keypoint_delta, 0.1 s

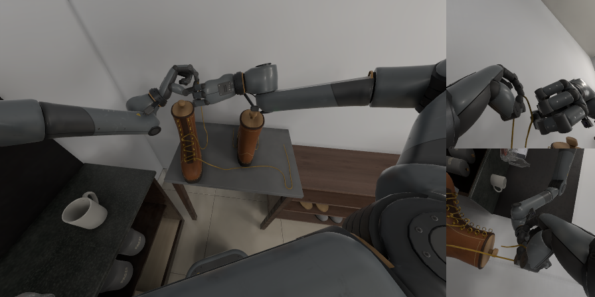R -82 278 474, -68 40 62, -71 -12 -70, 4, tips 17 32 108, 25 61 109, 6 44 75, -13 40 67. L -82 237 504, 96 18 20, -4 83 -55, 0, tips 17 -39 107, 24 -50 109, 6 -45 65, -13 -42 58. Base. Camera 630, 0 76 65, 100 0 0

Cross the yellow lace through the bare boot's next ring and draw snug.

R494503505500502500500502500t500500500i500500500m500500500r500500499 L500500500t501497498i500504497m500500500r500500500 B500500500
